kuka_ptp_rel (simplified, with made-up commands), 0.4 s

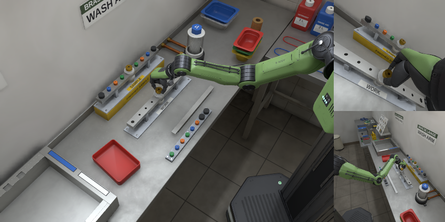R joints 32 24 76 -78 35, 622 -406 100, 0 0 -100, 74 -67 0, 15, tips 16 26 124, 15 67 125, 6 45 63, -10 43 55. Torso joints 776. Base. Camera 737 567 1183, -10 -61 -79, -99 14 1

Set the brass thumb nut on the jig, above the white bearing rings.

PTP_REL {A1 -0.20, A2 0.05, A3 -0.23, A4 0.52, A5 -0.32}
GRIP(0.1)
SET_thumb({thumb_x -0.8, thumb_y -13.3, thumb_z 2.4})
SET_index({index_x -1.7, index_y 12.8, index_z 3.0})
SET_middle({middle_x 0.0, middle_y 0.0, middle_z 2.1})
SET_ring({ring_x 0.0, ring_y -1.0, ring_z 1.1})
